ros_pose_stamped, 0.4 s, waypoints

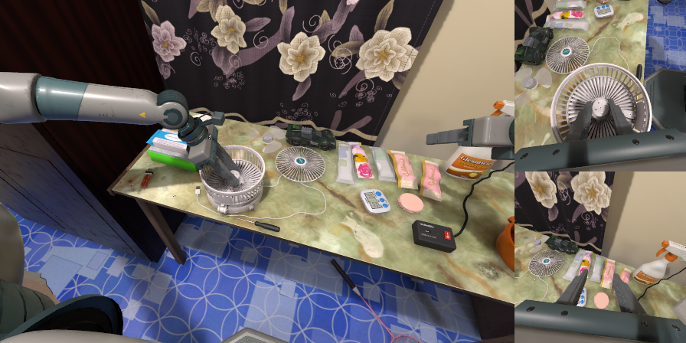R 653 -266 258, 68 18 -71, 25 -97 0, 60. L 554 229 78, 16 -44 -88, -94 -33 0, 38. Base. Head 17 48. Camera 130 24 614, 63 20 -75, 30 -95 0
right_pose: {position: {x: 0.6532, y: -0.2655, z: 0.2579}, orientation: {x: -0.916, y: -0.118, z: -0.379, w: 0.049}}
right_gripper: {position: 0.0600}
left_pose: {position: {x: 0.5536, y: 0.2295, z: 0.0779}, orientation: {x: 0.792, y: -0.560, z: 0.200, w: 0.140}}
left_gripper: {position: 0.0383}
base: {forward: 0.0000, left: 0.0000, turn_left: 0.000}
head: {pan: 0.303, tilt: 0.840}

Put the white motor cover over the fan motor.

right_pose: {position: {x: 0.6531, y: -0.2654, z: 0.2581}, orientation: {x: -0.916, y: -0.118, z: -0.379, w: 0.049}}
left_pose: {position: {x: 0.5535, y: 0.2294, z: 0.0720}, orientation: {x: 0.793, y: -0.558, z: 0.200, w: 0.139}}
left_gripper: {position: 0.0270}
